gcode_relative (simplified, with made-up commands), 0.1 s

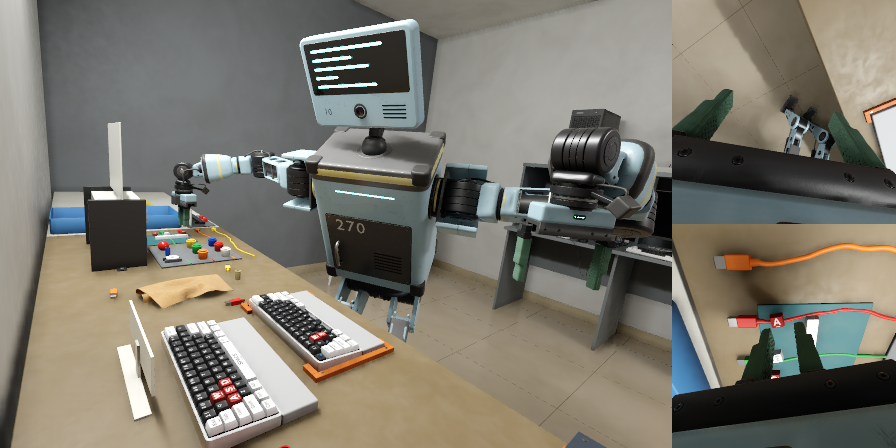R 57 -791 54, 1 0 -100, 26 97 0, 24. L 401 431 209, 1 0 -100, 34 -94 0, 110. Base. Camera 1053 303 375, -90 -39 -20, -41 91 9

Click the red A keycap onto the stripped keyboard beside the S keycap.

T1 G91 G1 X-1.2 Y-1.5 Z-1.8 A0.4 B0.1 C-0.3 S24.3
